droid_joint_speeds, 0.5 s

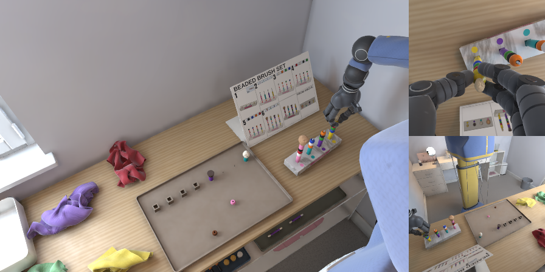R joints 54 87 -75 99 -68 -5 36, 529 -743 158, 1 1 -100, 43 90 1, 4, tips 0 -15 175, 15 10 176, -15 14 177. Torso joints 883. Base. Camera 133 215 1258, 50 -35 -79, -64 -77 -6

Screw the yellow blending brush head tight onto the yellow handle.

[-0.08, 0.00, 0.09, 0.01, 0.00, -0.01, 1.77, 1.00, 0.000, 0.000, 0.000, 0.000, 0.000, 0.000, 0.000, 0.000, 0.000, 0.000, 0.000, 0.000, 0.000]
